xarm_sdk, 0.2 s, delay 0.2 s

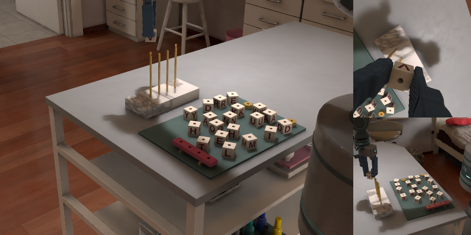R 767 63 225, 0 0 -100, 78 -62 0, 30. Base. Camera -387 827 679, 70 -53 -47, -59 -81 2
arm.set_servo_cartesian([767.1, 62.7, 224.7, -179.9, 0.2, 51.5])
arm.set_gripper_position(280)
base.move(0.0, 0.0, 0.0)

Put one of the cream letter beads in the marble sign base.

arm.set_servo_cartesian([785.2, 53.0, 221.4, -180.1, -0.1, 44.5])
arm.set_gripper_position(265)
base.move(-0.1, 0.0, 0.0)
